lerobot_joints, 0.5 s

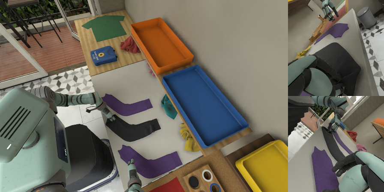R joints 28 89 -42 128 121 -34 -44, 362 -219 832, 6 20 -98, 26 94 21, 40, tips 13 13 104, 17 66 106, 3 65 105. L joints 6 29 -15 138 74 -96 10, 336 123 793, 5 -10 -99, -50 86 -11, 2, tips 13 -33 102, 17 -47 104, 4 -48 104. Torso joints 194. Base. Camera 403 -276 1696, 21 46 -86, 91 -40 1
{"right_j1.pos": 28.4, "right_j2.pos": 89.5, "right_j3.pos": -42.3, "right_j4.pos": 128.4, "right_j5.pos": 121.3, "right_j6.pos": -34.4, "right_j7.pos": -43.6, "right_grip.pos": 49, "right_thumb_x.pos": 12.8, "right_thumb_y.pos": 13.2, "right_thumb_z.pos": 104.2, "right_index_x.pos": 17.5, "right_index_y.pos": 65.9, "right_index_z.pos": 105.9, "right_middle_x.pos": 3.1, "right_middle_y.pos": 65.3, "right_middle_z.pos": 105.0, "left_j1.pos": 5.7, "left_j2.pos": 28.7, "left_j3.pos": -15.2, "left_j4.pos": 138.3, "left_j5.pos": 74.2, "left_j6.pos": -95.7, "left_j7.pos": 10.2, "left_grip.pos": 2, "left_thumb_x.pos": 13.2, "left_thumb_y.pos": -33.1, "left_thumb_z.pos": 102.2, "left_index_x.pos": 17.0, "left_index_y.pos": -46.9, "left_index_z.pos": 104.1, "left_middle_x.pos": 3.6, "left_middle_y.pos": -48.3, "left_middle_z.pos": 103.7, "t1.pos": 193.8, "forward.pos": 0.0, "left.pos": 0.0, "turn_left.pos": 0.0}

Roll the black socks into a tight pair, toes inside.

{"right_j1.pos": 28.4, "right_j2.pos": 89.5, "right_j3.pos": -42.3, "right_j4.pos": 128.4, "right_j5.pos": 121.4, "right_j6.pos": -34.4, "right_j7.pos": -43.6, "right_grip.pos": 50, "right_thumb_x.pos": 12.9, "right_thumb_y.pos": 13.0, "right_thumb_z.pos": 104.4, "right_index_x.pos": 17.0, "right_index_y.pos": 65.7, "right_index_z.pos": 105.9, "right_middle_x.pos": 3.7, "right_middle_y.pos": 65.9, "right_middle_z.pos": 105.8, "left_j1.pos": 4.5, "left_j2.pos": 27.8, "left_j3.pos": -14.6, "left_j4.pos": 138.0, "left_j5.pos": 73.4, "left_j6.pos": -93.2, "left_j7.pos": 7.3, "left_grip.pos": 0, "left_thumb_x.pos": 14.2, "left_thumb_y.pos": -43.1, "left_thumb_z.pos": 98.3, "left_index_x.pos": 17.0, "left_index_y.pos": -38.9, "left_index_z.pos": 101.2, "left_middle_x.pos": 3.6, "left_middle_y.pos": -45.6, "left_middle_z.pos": 102.9, "t1.pos": 193.7, "forward.pos": 0.1, "left.pos": 0.0, "turn_left.pos": 0.0}
